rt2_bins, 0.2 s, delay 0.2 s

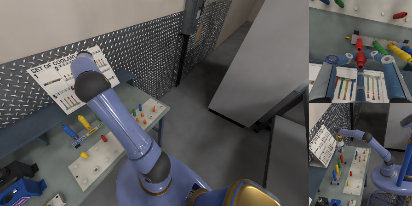R 592 -106 214, -1 0 -100, 34 94 0, 24, tips 0 -19 145, 17 10 145, -18 10 145. Base. Camera -9 90 730, 43 -52 -74, -77 -64 0

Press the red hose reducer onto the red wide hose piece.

0 128 128 128 128 128 128 239 128 128 128 128 128 128 128 128 128 128 128 128
